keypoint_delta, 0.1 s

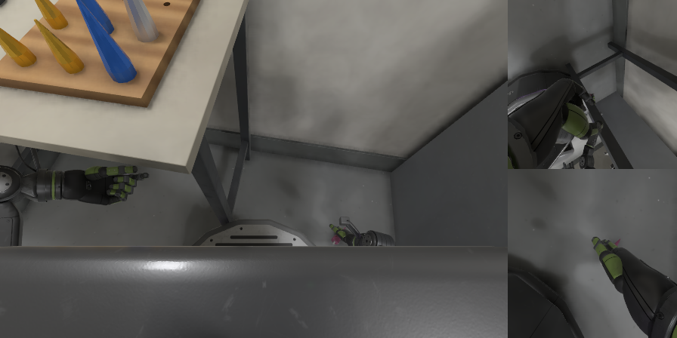R 278 882 106, -54 77 -35, 41 60 69, 29, tips 55 104 74, 27 144 97, 4 153 103, -17 145 97, -39 123 85. L -268 478 224, 98 -5 19, -2 -99 -17, 22, tips 15 -21 124, 15 -73 125, 6 -44 74, -10 -41 66, -21 -39 60. Base. Head 0 64. Camera 955, 0 90 44, 100 0 0

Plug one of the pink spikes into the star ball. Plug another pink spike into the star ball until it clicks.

R498501494500498501495494494t500500500i500500500m499500500r500500500l500500500 L500500500500500500500500500t500500500i500500500m500500500r500500500l500500500 B500500500
